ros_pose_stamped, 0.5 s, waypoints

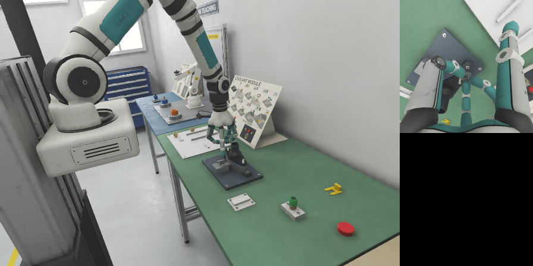R 508 198 72, 0 1 -100, 99 -12 0, 18, tips 0 -17 132, 98 -32 142, 10 14 133, -10 13 132, -97 -32 142. Base. Camera 161 -628 515, 27 88 -40, 94 -33 -11
pose: {position: {x: 0.5078, y: 0.1977, z: 0.0720}, orientation: {x: -0.748, y: -0.664, z: -0.004, w: 0.003}}
gripper: {position: 0.0175}
thumb: {thumb_x: 0.0000, thumb_y: -0.0167, thumb_z: 0.1324}
index: {index_x: 0.0975, index_y: -0.0316, index_z: 0.1415}
middle: {middle_x: 0.0096, middle_y: 0.0139, middle_z: 0.1328}
ring: {ring_x: -0.0101, ring_y: 0.0133, ring_z: 0.1325}
little: {little_x: -0.0973, little_y: -0.0317, little_z: 0.1417}
base: {forward: 0.0000, left: 0.0000, turn_left: 0.000}

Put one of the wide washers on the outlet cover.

pose: {position: {x: 0.5177, y: 0.1674, z: 0.0677}, orientation: {x: -0.751, y: -0.660, z: -0.003, w: 0.002}}
gripper: {position: 0.0023}
thumb: {thumb_x: 0.0000, thumb_y: -0.0134, thumb_z: 0.1305}
index: {index_x: 0.1028, index_y: -0.0337, index_z: 0.1376}
middle: {middle_x: 0.0077, middle_y: 0.0109, middle_z: 0.1306}
ring: {ring_x: -0.0081, ring_y: 0.0112, ring_z: 0.1305}
little: {little_x: -0.1017, little_y: -0.0331, little_z: 0.1377}
base: {forward: -0.0001, left: 0.0001, turn_left: 0.000}
